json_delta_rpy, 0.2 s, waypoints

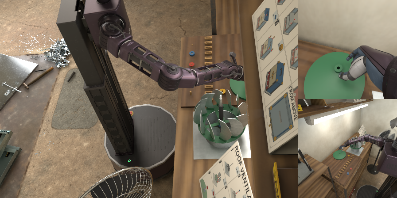R 652 -214 90, 14 48 -87, 96 -28 0, 28, tips 12 11 104, 13 68 105, 5 37 62, -8 34 55, -18 33 50. Base. Camera 379 -1284 1356, -13 62 -77, 98 -2 -18

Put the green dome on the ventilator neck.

{"arm": {"position": {"x": 3.2, "y": 9.9, "z": -17.8}, "thumb": {"thumb_x": 0.1, "thumb_y": -0.1, "thumb_z": 0.0}, "index": {"index_x": -0.4, "index_y": -0.1, "index_z": 0.0}, "middle": {"middle_x": 0.0, "middle_y": 0.0, "middle_z": 0.1}, "little": {"little_x": 0.5, "little_y": -0.5, "little_z": -0.5}}}
